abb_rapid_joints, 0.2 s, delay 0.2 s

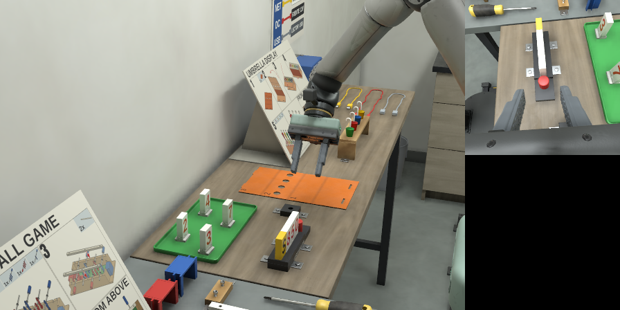R joints 4 29 -23 112 50 73 34, 474 -34 143, 0 66 -75, 100 0 0, 45. Torso joints 540. Base. Camera 150 1283 732, 33 -86 -38, -93 -36 0
MoveAbsJ [4.0,29.2,-23.1,112.3,50.3,72.9,33.8], vmax, fine, tool0;
g_MoveTo 44.6;
Set_torso [540.2];
Set_base [0.0,0.0,0.0];

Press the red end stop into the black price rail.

Stop;
